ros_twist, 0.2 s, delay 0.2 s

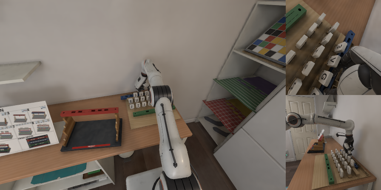R 823 -85 59, 11 -46 -88, 12 89 -44, 24, tips 21 34 177, 22 97 178, 9 62 105, -14 57 94, -30 56 85. Base. Camera 25 136 753, 73 -18 -66, -23 -97 0

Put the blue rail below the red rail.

twist: {linear: {x: 0.001, y: 0.123, z: 0.002}, angular: {x: 0.00, y: 0.00, z: 0.00}}
gripper: {position: 0.025}
thumb: {thumb_x: 0.000, thumb_y: 0.000, thumb_z: 0.000}
index: {index_x: 0.000, index_y: 0.000, index_z: 0.000}
middle: {middle_x: 0.000, middle_y: 0.000, middle_z: 0.000}
ring: {ring_x: 0.000, ring_y: 0.000, ring_z: 0.000}
little: {little_x: 0.000, little_y: 0.000, little_z: 0.000}
cmd_vel: {linear: {x: 0.000, y: 0.000}, angular: {z: 0.00}}
